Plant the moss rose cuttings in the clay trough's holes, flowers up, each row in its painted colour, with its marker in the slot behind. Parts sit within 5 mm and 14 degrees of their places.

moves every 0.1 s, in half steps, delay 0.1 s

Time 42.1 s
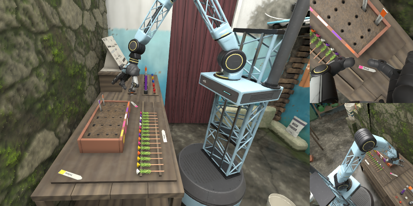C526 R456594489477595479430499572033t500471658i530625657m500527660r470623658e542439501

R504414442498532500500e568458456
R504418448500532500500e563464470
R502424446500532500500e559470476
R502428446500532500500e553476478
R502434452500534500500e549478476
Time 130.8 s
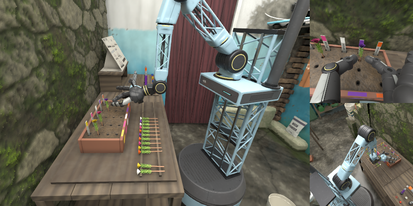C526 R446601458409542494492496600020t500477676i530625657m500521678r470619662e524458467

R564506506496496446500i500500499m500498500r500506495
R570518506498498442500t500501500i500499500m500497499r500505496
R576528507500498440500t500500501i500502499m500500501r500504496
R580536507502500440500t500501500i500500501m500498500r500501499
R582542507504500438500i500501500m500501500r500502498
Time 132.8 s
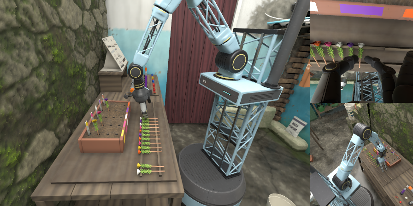C526 R489622461520598503494498600016t500479676i530624658m500519678r470625657e530453464

hold
hold
R504506504500486500500
R506514508500472498500
R504522506500478498500
R500526504
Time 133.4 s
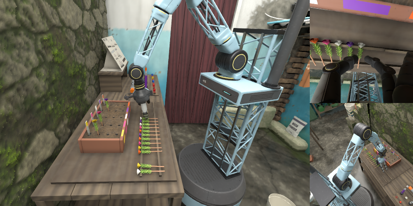C526 R490624462521598506482498598016t500479676i530624658m500519678r470625657e528455463

R500522502
R502516502
R500508500
hold
hold
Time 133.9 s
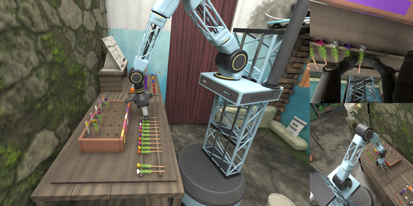C526 R490629462521598506481498598016t500479675i530624658m500519678r470625657e526457463

Rt500503500m500497500
Rt500504500m500495500
hold
Rt500501500m500498499r500499501
Ri500499501m500498499r500496504
Rt500502500i500497502m500497499r500494505
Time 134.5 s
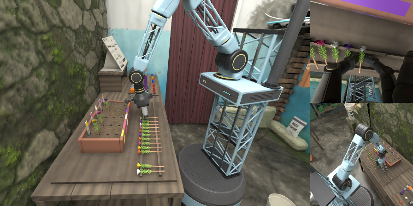C526 R489629462521598506481498598011t500481676i530624658m500516678r470624657e526457463

Ri500497503r500495504
Rt500502499
Ri500496503r500497502
R500492500500500502500t500502499i500497502r500497502
R500478500498500506500
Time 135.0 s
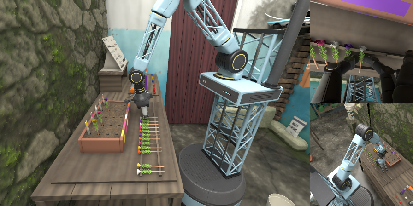C526 R489629462521598506481498598010t500482676i530620661m500515678r470618662e526457463

R494454498495498518500i500498502m500497499
R484432491495496534500e578432491
R470416485492494546500e599422485
R449412472490494556500i500502499
R425416467488496560500
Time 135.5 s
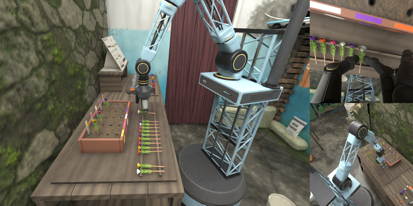C526 R484613460493600501478498598010t500482676i530616664m500515678r470616664e545440464

R411426461488496560500
R403436455488498560500
R396446450486502560500
R394456452488504562500
R402470453490506560500e461534459
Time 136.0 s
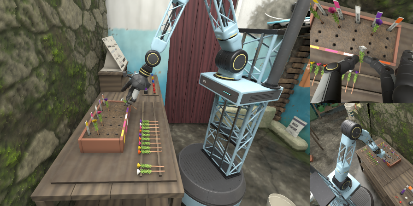C526 R458595449444582491479497598010t500482676i530618663m500515678r470616664e549437468

R412482453490508560500e450550436
R427496460492510558500e438566430
R443510474494512554500e432580428
R461518479496512548500e434586428
R476522485499510542500e442584434
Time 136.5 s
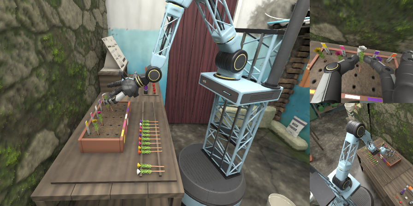C526 R438591440411545493489494599010t500482676i530618663m500515678r470616664e535453452

R488520492499508530500e458566451
R496512496499504516500e477538473
Re490516490
hold
hold
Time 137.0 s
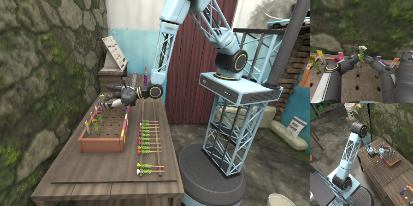C526 R436593438404529497494493600010t500482676i530618663m500515678r470616664e530461445

R500512500496500500500
R502522500494498500500
R502534502494498500500
R502542500
R502544498
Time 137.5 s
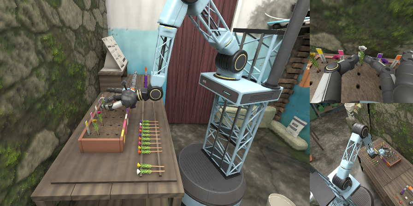C526 R436597438404529495494496600010t500482676i530618663m500515678r470616664e527464445

R502544500
R502534502
R502522502
R502512500
R500504500
